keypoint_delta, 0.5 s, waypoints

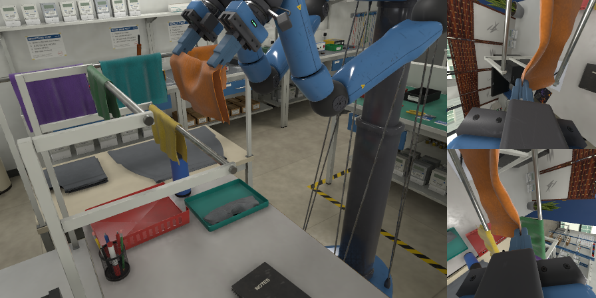R -118 141 843, -63 68 -38, -58 -74 -35, 3. L -23 141 684, -64 67 -38, 57 74 34, 3. Base. Camera 834, -2 45 89, 100 5 0

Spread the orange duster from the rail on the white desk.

R543521530488485493495491497 L543521531488485493494491497
